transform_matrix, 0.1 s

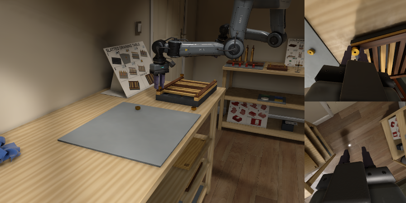R 408 -378 144, 29 -20 -94, -10 -98 18, 40. L 391 419 79, 0 0 -100, -32 -95 0, 25. Base. Camera -403 1560 469, 56 -76 -32, -80 -59 0
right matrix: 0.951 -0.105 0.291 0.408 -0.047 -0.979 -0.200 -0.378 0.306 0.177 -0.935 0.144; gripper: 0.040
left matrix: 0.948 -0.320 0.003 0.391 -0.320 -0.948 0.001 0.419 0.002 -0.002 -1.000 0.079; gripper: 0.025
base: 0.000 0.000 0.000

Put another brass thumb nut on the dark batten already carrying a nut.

left gripper: 0.040
